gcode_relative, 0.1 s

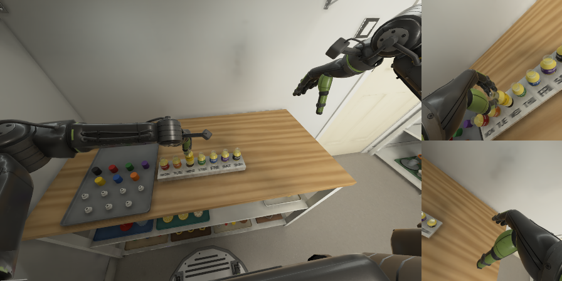R 468 -393 1120, 0 0 -100, 100 0 0, 96, tips 15 -12 123, 21 106 124, 4 106 125, -13 107 122, -28 104 102. L 500 26 908, 0 0 -100, -99 13 0, 12, tips 15 -33 124, 24 -63 125, 5 -58 124, -10 -43 55, -22 -42 51. Base. Camera 103 -14 1359, 69 -11 -71, -15 -99 0

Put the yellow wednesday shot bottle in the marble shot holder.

T2 G91 G1 X-0.8 Y1.3 Z-4.8 A0.0 B-0.4 C0.0 S0.6
